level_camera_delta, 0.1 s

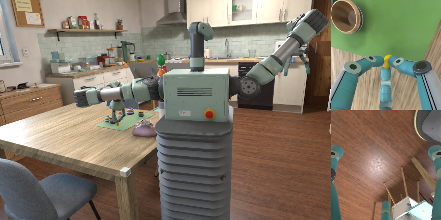R 689 206 1306, 0 100 0, -96 0 28, 142, tips 0 -82 147, 71 41 147, -71 41 147. L -347 492 1468, -15 97 20, 97 11 21, 9, tips 0 13 146, 11 -6 147, -11 -6 147. Base. Camera 552, -2 29 96, 100 5 0

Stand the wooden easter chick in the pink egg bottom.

R500500500 L496472534500500500491t500492496i489506493m511506493 B500500500
